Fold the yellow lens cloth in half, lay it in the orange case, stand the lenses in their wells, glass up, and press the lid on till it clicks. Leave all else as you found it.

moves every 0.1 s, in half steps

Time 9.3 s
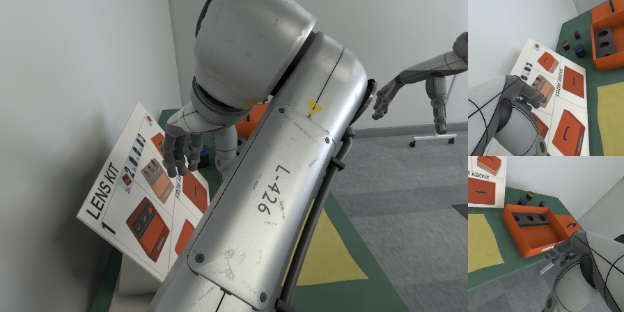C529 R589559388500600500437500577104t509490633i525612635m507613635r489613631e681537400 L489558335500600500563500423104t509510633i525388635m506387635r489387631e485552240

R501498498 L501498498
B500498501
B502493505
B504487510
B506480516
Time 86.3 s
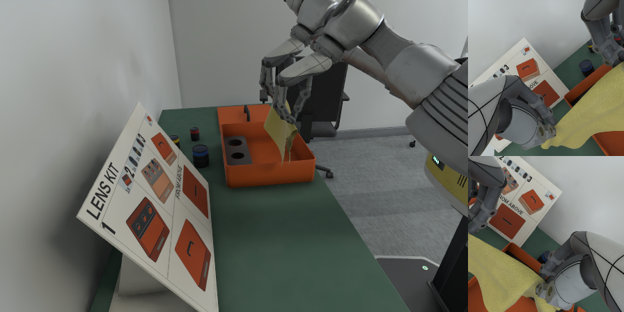C529 R529560449500600500401500485000t517544633i525558635m507560635r489554632e586538526 L533562411500600499600500502000t518453634i526440635m506442635r489446631e565530321

R535502584t500506498 L535502584t500494498e495460573
R542504579t500506498 L542504579e497468572
R544504576t500506498 L544506576
R539506572t500506498 L542508572
R535514561t500506498 L537516560
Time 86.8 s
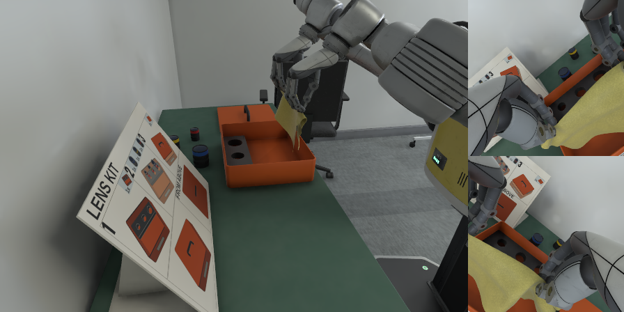C529 R540562470500600500401499485000t517544633i525558635m507560635r489554632e603541543 L543564432500600499600500502000t518453634i526440635m506442635r489446631e564522341

R529522546t500506498 L531524545t500494497
R522532527t500506498 L521536525t500494497
R514542511t500506498 L514546511t500494498
R510548500t500506498 L510554503t500494498i498506498
R508550499t500506498 L508554499t500494498
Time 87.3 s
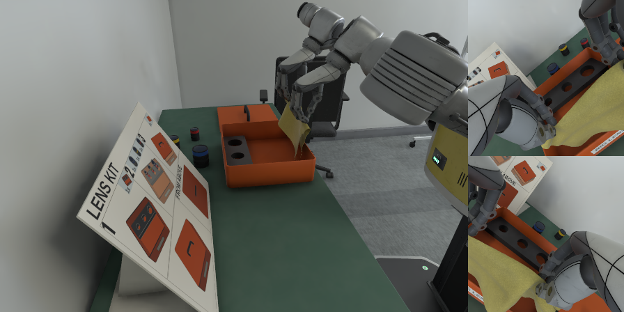C529 R544573475500600500401500485000t517544633i525558635m507560635r489554632e612546550 L547576437500600500600500502000t518453633i525440635m506442635r489446631e562526348

R506548499t500506498 L505550497t500494498
R501548498t500506498 L502542497t500494498
R497548498t500506498 L497536498t500494498
R492546497t500506498 L494528498t500494498
R487544497t500506498e494512501 L490524497t500494498
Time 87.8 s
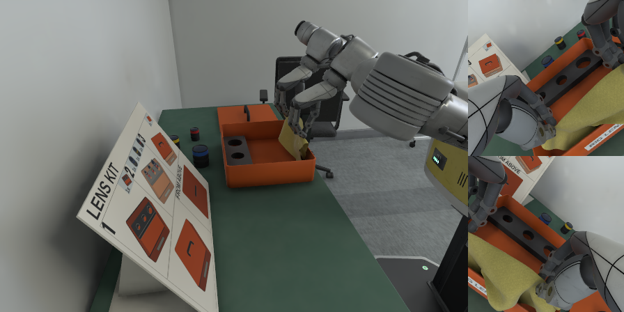C529 R543586475500600500401500485000t517544633i525558635m507560635r489554632e613551552 L547586437500600500600500501000t518453633i525440635m506443635r489446631e558532349

R483542496t500506498e490516500 L484524495t500494498
R480542497t500506498e485518496 L477528494t500494498
R477542494t500506498e481522495 L471532495t500494498
R472540493t500506498 L467536494t500494498
R471538495t500506498 L464536494t500494498
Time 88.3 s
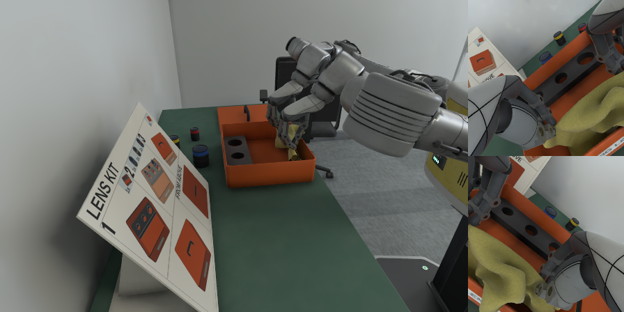C529 R536598474501600500401501485000t517544633i525558635m507560635r489554632e609555551 L539595436500600500600500502000t518453633i525440636m506443635r489446631e556539347

R470534496t500506498 L461536494t500494498e492524497
R468530495t500506498 L461536494t500494498e492526494
R469526493t500506498 L462532493t500494498
R468520495t500506498 L462530493t500494498
R471514495t500506498 L464526494t500494498
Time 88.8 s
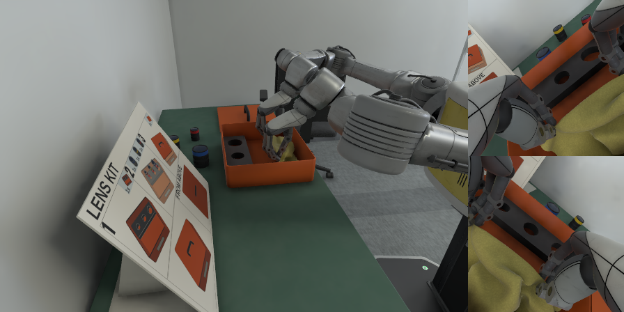C529 R527605474501600500401501484000t517544633i525558635m507560635r489554632e603560549 L528604435500600499600500502000t518453633i525440636m506442635r489446631e554545346

R471512495t500506498 L465522495t500494498e491536495
R473510496t500506498 L468518495t500494498e491536498
R475510496t500506498 L474516494t500494498
R483506496t500506498 L481510495t500494498
R488504496t500506498 L488504496t500494498
